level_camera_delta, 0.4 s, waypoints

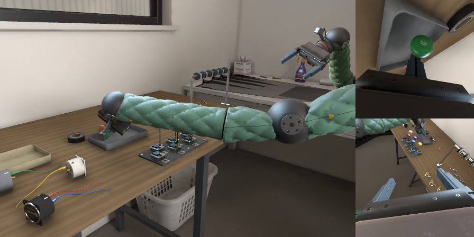R 458 144 1086, -82 53 -22, -47 -38 80, 110. L -233 368 974, -23 64 74, -79 -56 24, 3. Camera 414, 1 31 95, 100 -2 0

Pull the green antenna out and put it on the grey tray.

R500500500 L500516500500500500497
